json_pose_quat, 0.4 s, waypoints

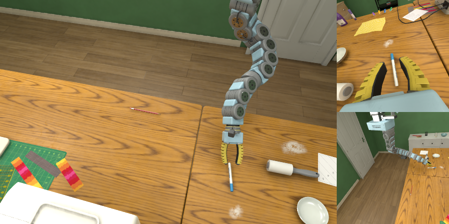R 650 230 90, 74 37 -57, 45 -89 0, 37. Base. Camera 1186 218 1107, -51 -29 -81, -49 87 0
{"arm": {"position": [0.650, 0.230, 0.090], "rotation": [0.106, -0.861, -0.204, -0.454], "gripper": 0.037}, "base": [0.000, 0.000, 0.000]}

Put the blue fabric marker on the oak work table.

{"arm": {"gripper": 0.035}, "base": [-0.006, 0.021, -0.024]}
